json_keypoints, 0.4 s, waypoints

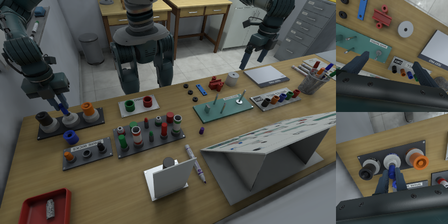R 263 -469 103, -1 0 -100, 20 98 0, 17. L 480 270 178, 0 0 -100, 0 100 0, 110. Base. Camera 785 -370 531, -53 38 -75, 54 84 4
{"right": {"points": [264.6, -469.0, 223.1, 259.7, -487.4, 103.2, 266.9, -451.3, 103.1]}, "left": {"points": [480.3, 269.6, 298.1, 480.3, 334.6, 178.1, 480.3, 204.6, 178.1]}, "base": [0.0, 0.0, 0.000]}

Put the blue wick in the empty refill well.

{"right": {"points": [263.6, -467.5, 204.6, 259.1, -483.6, 84.7, 265.4, -451.9, 84.5]}, "left": {"points": [480.2, 269.5, 298.2, 480.3, 334.5, 178.2, 480.3, 204.5, 178.2]}, "base": [-0.2, -0.1, 0.000]}
